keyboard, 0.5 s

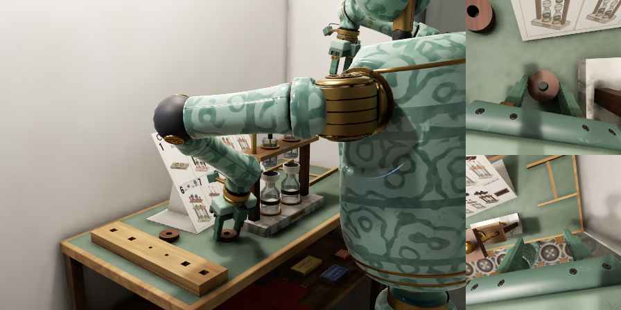R 335 185 1533, -13 98 11, 65 0 76, 71. L -24 545 1157, -19 94 29, 83 0 56, 53. Base. Camera 564, 0 27 96, 100 2 0

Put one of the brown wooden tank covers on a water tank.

L> r8 x10
